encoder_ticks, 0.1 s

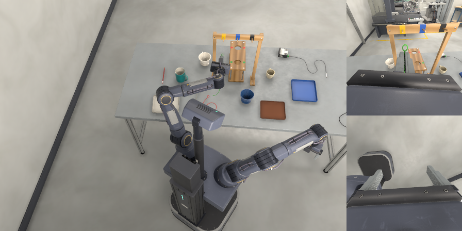R joints 29 1 2 83 -18 86 -27, 342 -464 246, 0 0 -100, 0 -100 0, 110. L joints -3 7 36 95 -95 67 -104, 537 206 452, 88 42 -21, 41 -91 -12, 2. Torso joints 382. Base. Camera -575 -408 1802, 38 39 -84, 59 -80 -10
2381,2059,2072,2996,1845,3031,1735,110,2017,2129,2457,3131,962,2812,862,2,382,0,0,2048

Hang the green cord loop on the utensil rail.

2381,2060,2072,2996,1845,3032,1735,110,2043,2179,2427,3071,927,2763,850,0,382,0,0,2048
